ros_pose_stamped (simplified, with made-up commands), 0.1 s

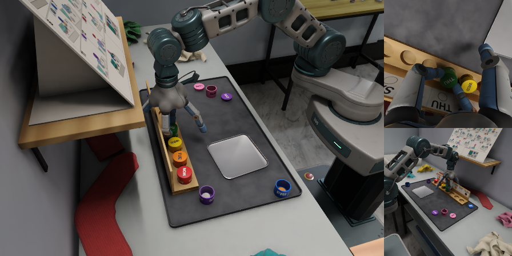R 635 -97 64, 0 0 -100, 40 92 0, 32, tips 0 -24 156, 98 0 156, 0 27 156, -97 0 155. Base. Camera 746 526 650, -20 -70 -69, -96 28 -1
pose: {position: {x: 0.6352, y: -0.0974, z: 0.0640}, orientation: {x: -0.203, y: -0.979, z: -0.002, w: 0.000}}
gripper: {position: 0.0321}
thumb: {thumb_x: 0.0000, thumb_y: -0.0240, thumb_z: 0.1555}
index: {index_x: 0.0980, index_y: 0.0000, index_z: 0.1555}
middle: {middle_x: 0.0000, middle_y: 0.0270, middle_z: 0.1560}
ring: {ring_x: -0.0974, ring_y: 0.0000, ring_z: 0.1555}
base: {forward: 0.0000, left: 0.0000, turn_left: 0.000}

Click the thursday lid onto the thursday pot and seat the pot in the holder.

pose: {position: {x: 0.6351, y: -0.0976, z: 0.0574}, orientation: {x: -0.203, y: -0.979, z: -0.002, w: 0.000}}
gripper: {position: 0.0171}
thumb: {thumb_x: 0.0000, thumb_y: -0.0025, thumb_z: 0.1444}
index: {index_x: 0.0983, index_y: 0.0000, index_z: 0.1554}
middle: {middle_x: 0.0000, middle_y: -0.0080, middle_z: 0.1360}
ring: {ring_x: -0.0975, ring_y: 0.0000, ring_z: 0.1554}
